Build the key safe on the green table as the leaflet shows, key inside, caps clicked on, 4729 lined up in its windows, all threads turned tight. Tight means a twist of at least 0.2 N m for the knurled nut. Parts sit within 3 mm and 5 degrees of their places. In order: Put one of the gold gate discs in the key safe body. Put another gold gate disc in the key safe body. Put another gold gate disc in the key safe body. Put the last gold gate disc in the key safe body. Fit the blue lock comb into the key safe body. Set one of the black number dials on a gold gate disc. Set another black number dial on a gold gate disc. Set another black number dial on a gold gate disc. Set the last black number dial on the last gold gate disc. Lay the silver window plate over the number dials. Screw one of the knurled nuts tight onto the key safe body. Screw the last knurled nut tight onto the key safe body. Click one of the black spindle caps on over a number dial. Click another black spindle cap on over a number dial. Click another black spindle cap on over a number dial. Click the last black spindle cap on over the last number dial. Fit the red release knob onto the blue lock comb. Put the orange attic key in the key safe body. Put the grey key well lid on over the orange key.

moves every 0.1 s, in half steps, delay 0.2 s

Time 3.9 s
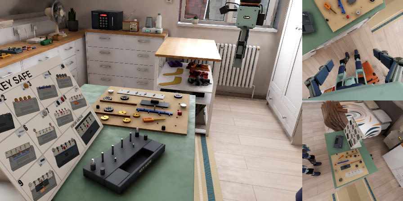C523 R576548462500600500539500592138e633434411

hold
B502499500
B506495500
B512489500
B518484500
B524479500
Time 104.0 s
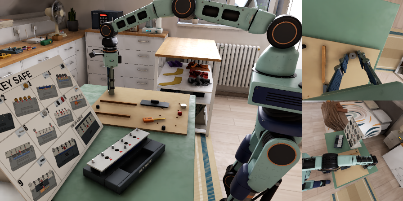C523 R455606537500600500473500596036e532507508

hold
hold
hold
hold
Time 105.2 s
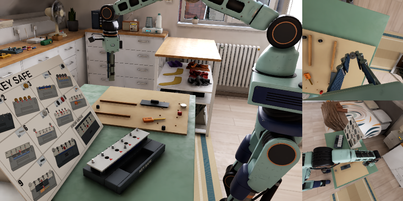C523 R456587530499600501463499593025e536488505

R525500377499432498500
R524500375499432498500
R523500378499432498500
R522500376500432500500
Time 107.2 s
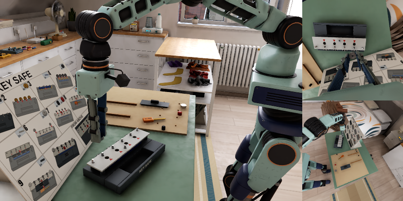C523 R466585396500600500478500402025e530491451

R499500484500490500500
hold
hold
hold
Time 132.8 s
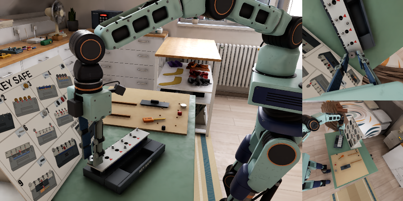C523 R463595387500600499576500435033e538498427

R500502500500410500500
R498500501500392500500
R498498501500386500500
R500500500500388500500
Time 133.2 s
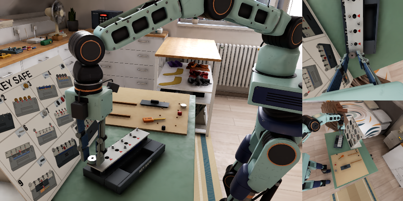C523 R464595387500600500597500475033e537499427

R500500500500386500500
R500500500500388500500
R500500500502388499500
R499502503502388499500
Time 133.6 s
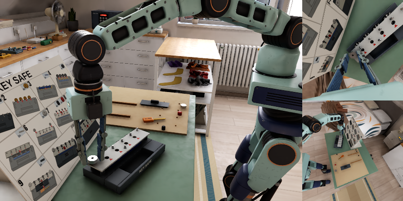C523 R463595387500600500588500547033e536498430

R498500501500388500500
R501500502500386500500
R500500500502388499500
R500500500502388499500
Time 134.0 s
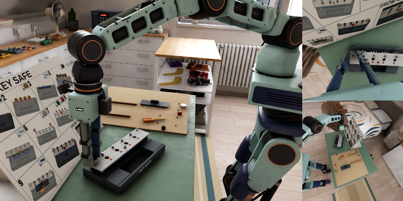C523 R463595387500600500524500597033e534499432

R500502500502386499500
R501500502500388500500
R500500500500388500500e490504517
R500500500500388500500
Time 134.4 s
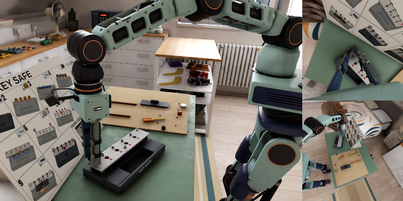C523 R463595387500600500434500576033e533500435

R499502503502388499500
R500500500502388499500
R500500500502388499500
R500500500500386500500
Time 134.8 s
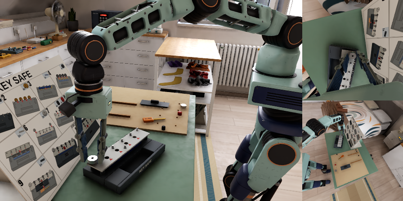C523 R463595387500600500400500502033e531501438

R500500500500388500500
R500500500502386499500
R500502500502388499500
R500502500500388500500
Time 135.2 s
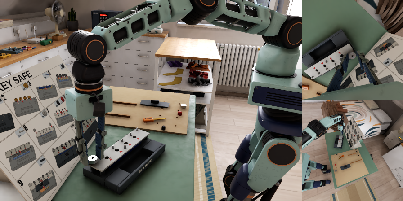C523 R463595387499600500433500426033e530502440

R500500500500396500467
R500500500500434500500
R500500500500474500500
hold
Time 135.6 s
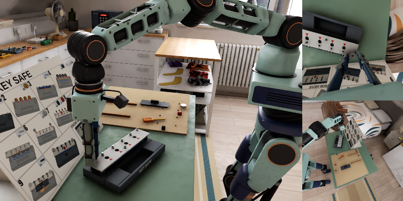C523 R463595387499600500504500400026e529503442

hold
hold
R500500500500510500500
R500500500500548500500e499504498
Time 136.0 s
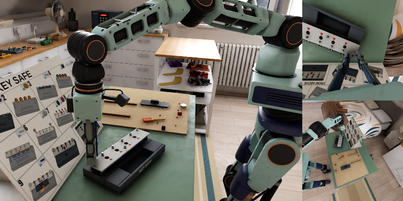C523 R463595387499600500509500400025e529503442

R500500500500590500500
R500500500500610500500
R500500500498612501500
R499500498498612501500
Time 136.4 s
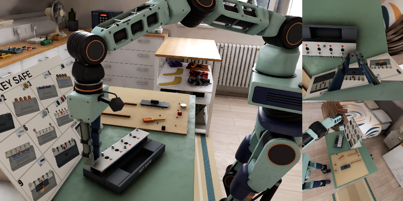C523 R463595387500600500464500407025e529503442

R501500497498614501500
R501500497498614501500
R499500498498614501500
R499498498498614501500
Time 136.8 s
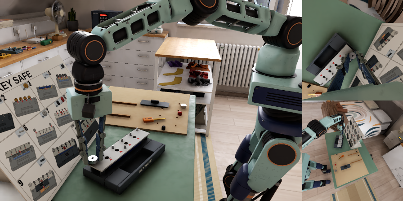C523 R463595387500600500407500465025e530502439

R499498498499612503500
R499498498499614503500
R499498498499614503500
R499498498501612502500
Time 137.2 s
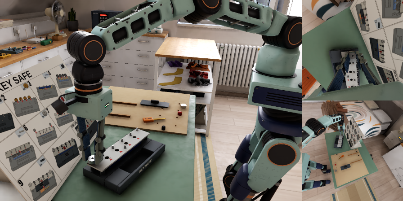C523 R464595387500600500407500537025e532501437

R499498498501612502500
R499498498499614503500e502494492
R499498498499612503500
R499498498498612501500
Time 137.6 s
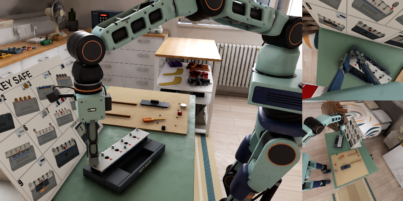C523 R464595387501600500467500594025e533500434

R499498498500614500500
R499498498500612500500
R501498497498608501500
R501498497499566503500
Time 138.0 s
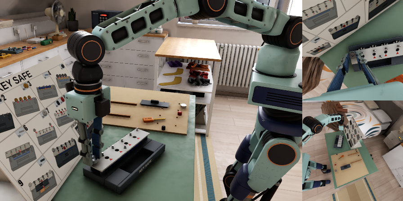C523 R463595387501600500557500582024e534499432

R501498497500526500500
R501498497500506500500
hold
hold
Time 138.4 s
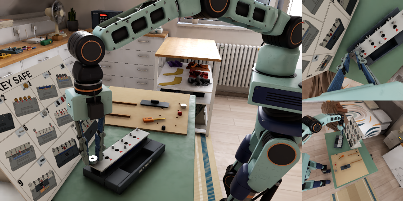C523 R463595387500600500585500553023e535499430

R501498497498502501510
R501498497498502501508
R500498500500500500500
hold
hold
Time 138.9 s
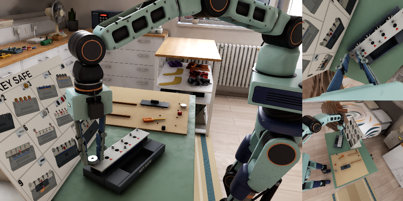C523 R464595387500600500585500552031e535498430

hold
R503474505
R508452516
R528452544500492500500
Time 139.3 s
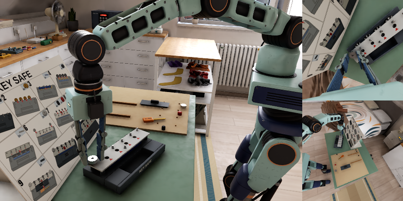C523 R464595387500600500585500553031e535499430

R548472574500484500500
R561484594500480500500
R570492602501480497500
R572500606501480497500e531422571
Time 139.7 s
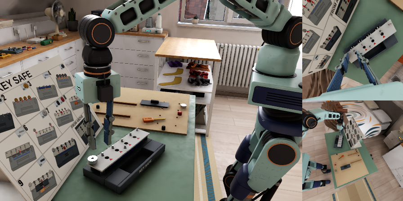C523 R469587396499600500582501558031e539481437

R573502607501480497503
R572502606501480497503
R573502607503478498500
R571500604503480498500
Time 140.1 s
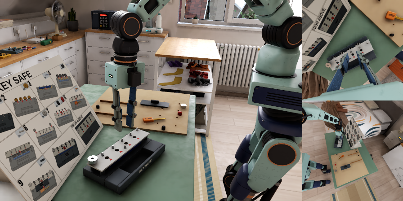C523 R484586418499600499572501569033e547463452

R571500604501480497500
R572500606501480497500
R572502609501480497500
R569500605501480497500
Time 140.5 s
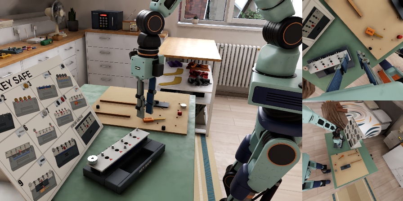C523 R499586441499600499561501580034e556451464

R569500605503480498500
R572500606503480498500
R571500604501480497500
R570500607501480497500
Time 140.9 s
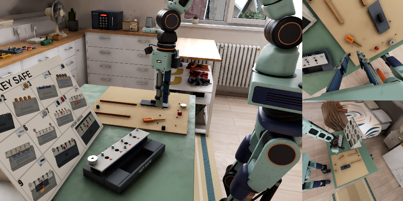C523 R515586464499600500548501588034e566444476

R571502604502480499500e545486552
R566514598502480499500
R563530593502480499500
R542544566502486499500
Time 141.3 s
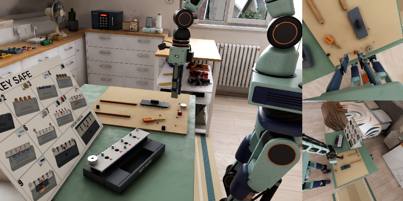C523 R530586487500600500534500594034e576441487

R521550531
R507542510
R501526502
R500512500
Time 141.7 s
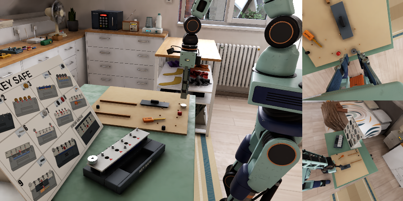C523 R539594501500600499524501597034e574444497

R500504500
hold
hold
R501516502500502500500
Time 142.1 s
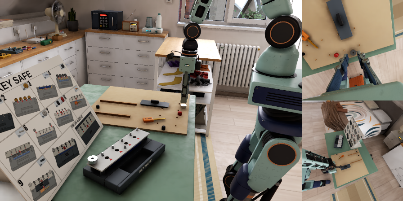C523 R540598502500600500524500597034e571446497

R501532504500504500500
R499534503500504500500
R501526502
R500518500
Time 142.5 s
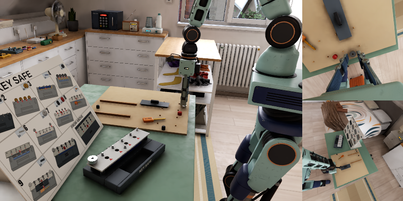C523 R540602502500600500526500597034e568448498

R498512501
hold
hold
hold
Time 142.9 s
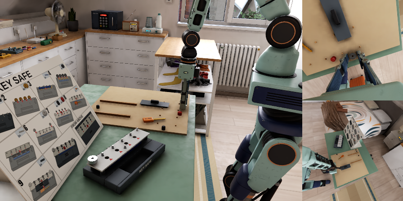C523 R540606502500600500526500596034e563451498

R500500500500500500480
hold
hold
hold
hold
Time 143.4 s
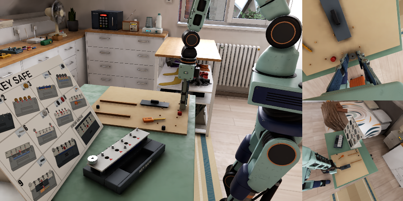C523 R540606502500600500526500596027e563451498

hold
hold
hold
R500472500
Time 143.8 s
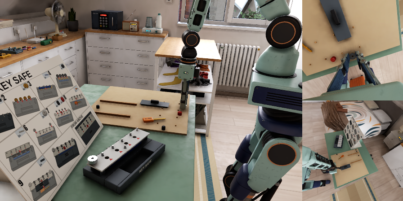C523 R540606502500600500526500596025e563451498

R499440498
R496418491
R490416482499496498500
R483434471499472498500
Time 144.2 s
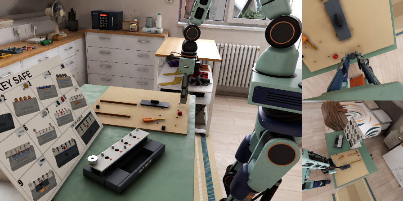C523 R539598502500600501526500596025e569447497

R475460459499446498500
R465482449499430498500
R458494439499426498500
R457500433500424500500
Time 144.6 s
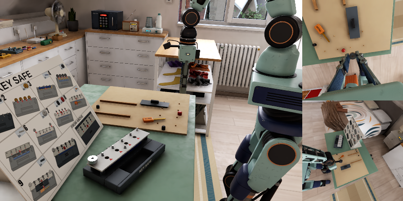C523 R536586496500600501506499600025e580440492

R455500434498426501500
R458500434498426501500
R455500434498426501500
R455500434500426500500
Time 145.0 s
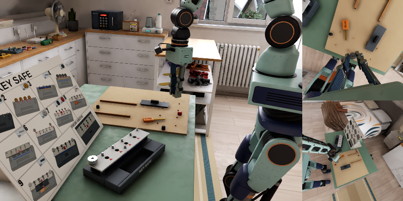C523 R526585481500600500446500584025e575442491

R455500434500426500500
R456500436500426500500
R458500434498426501500e458530509
R457500433498426501500e456534510
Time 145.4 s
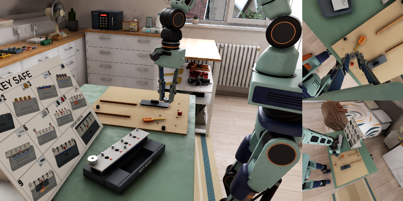C523 R516585466500600501409500542025e567446491

R455502434500426500500e456536503
R455502434500426500500
R458500434498426501500
R457498433498424501500
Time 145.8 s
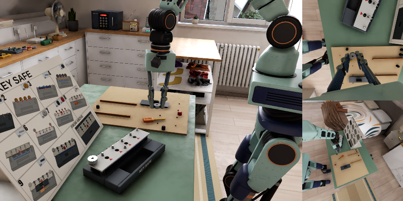C523 R507585452500600501401500486025e557454492

R456500436500426500500
R459502440500432500500
R464500444498438501500
R475500459498454501500
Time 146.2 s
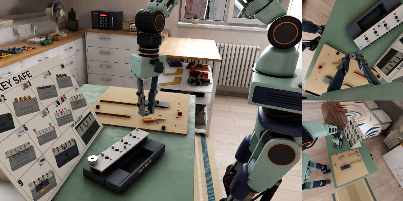C523 R498585439500600500420501441025e547463491

R484500477500472500500
R492500488498486501500
hold
hold
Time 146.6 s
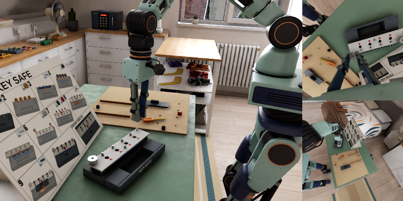C523 R493585430500600500445500416025e541470488

R500498500
hold
hold
R498520504
R495538506
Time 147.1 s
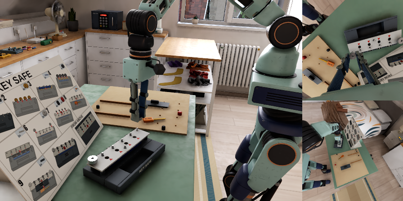C523 R492585430500600499447499415025e541470488

R495538503
R499528503
R501518502
R500514500
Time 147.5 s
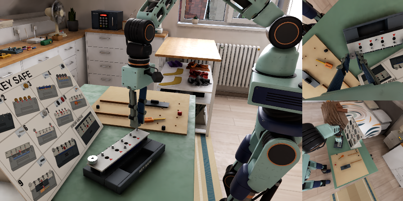C523 R491592431500600499446500416025e539473488

hold
R500502500
R500500500
hold
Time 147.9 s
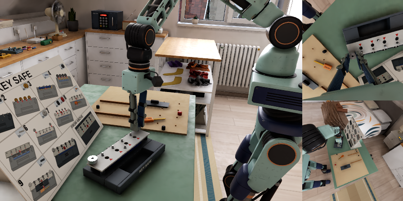C523 R492594431500600499446499416025e538474487

hold
R500502500
R500504500500506500500
R499504498500544500500
R499502498500586500500e505484475
R499502498501604502500
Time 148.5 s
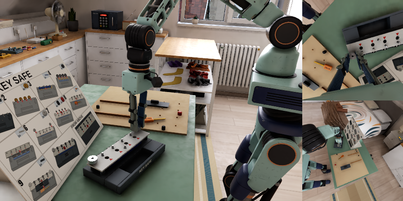C523 R492595431500600499442499419025e538474487

R499502498500608500500
R499500498500608500500
R499500498500606500500
R499500498500606500500e509484470
